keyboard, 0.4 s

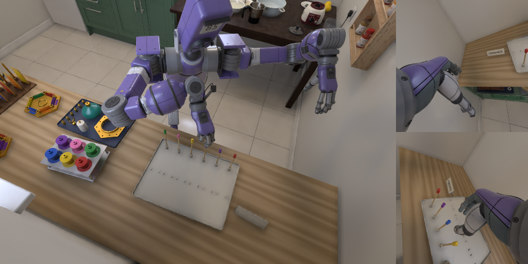R 67 721 465, -1 100 0, 40 1 -92, 39, tips 15 20 124, 23 73 125, 6 74 125, -10 40 66. L 486 591 573, 0 100 0, -15 0 99, 96, tips 15 12 123, 21 -106 124, 4 -106 125, -13 -107 122. Base. Camera 944, 4 83 56, 100 -5 0

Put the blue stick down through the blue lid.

R> d10 f13 w2 q2
